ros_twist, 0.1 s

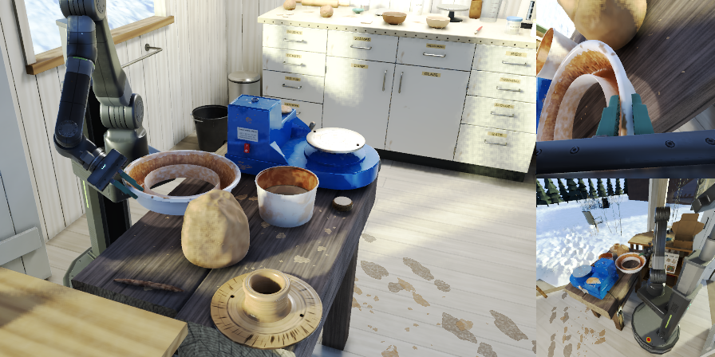R 448 -201 90, 71 42 -57, -3 -79 -61, 14. Base. Camera 1582 -834 801, -62 63 -47, 70 71 1

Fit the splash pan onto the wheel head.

twist: {linear: {x: -0.001, y: 0.000, z: 0.071}, angular: {x: 0.00, y: 0.00, z: 0.00}}
gripper: {position: 0.000}
cmd_vel: {linear: {x: 0.000, y: 0.000}, angular: {z: 0.00}}
